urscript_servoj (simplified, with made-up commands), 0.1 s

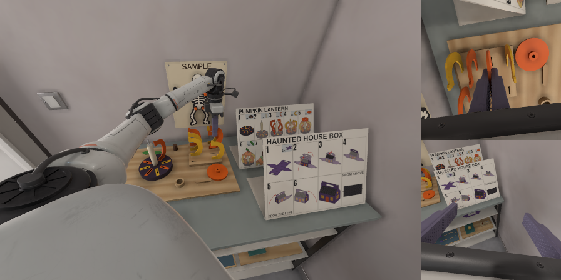R joints 78 105 -15 112 -47 88 6, 311 -353 512, 69 46 -57, 48 -87 -12, 128. L joints 76 54 -56 63 -108 106 -29, 538 478 159, 1 0 -100, -55 -83 -1, 4. Torso joints 401. Base. Head 47 36. Camera 129 65 536, 55 60 -58, 74 -68 0
right: servoj([1.3551, 1.8321, -0.2633, 1.9560, -0.8204, 1.5373, 0.1128])
right: rq_move(0)
left: servoj([1.3322, 0.9350, -0.9772, 1.0961, -1.8896, 1.8417, -0.5123])
left: rq_move(248)
set_torso([0.401])
set_base([0.000, 0.000, 0.0000])
set_head([0.8275, 0.6244])

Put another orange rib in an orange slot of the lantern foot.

right: servoj([1.3638, 1.8365, -0.2745, 1.9600, -0.8179, 1.5339, 0.1103])
left: servoj([1.4658, 0.9352, -1.0107, 1.0854, -1.8665, 1.9461, -0.5419])
left: rq_move(255)
set_torso([0.402])
set_base([0.000, 0.000, 0.0001])
